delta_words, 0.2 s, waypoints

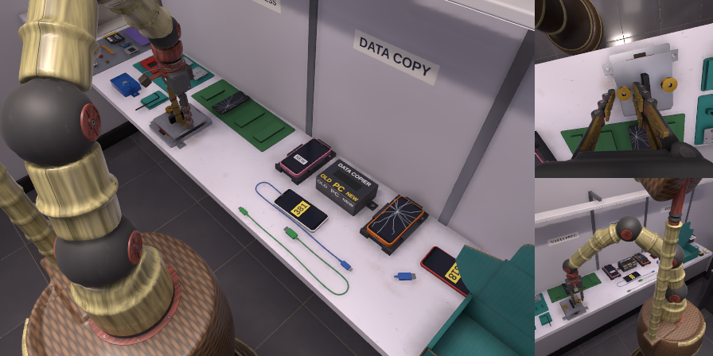R -279 765 906, 0 100 -1, -55 1 84, 36. Camera 1723, -4 75 65, 100 5 0

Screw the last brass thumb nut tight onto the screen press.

R right 0 ccw 31
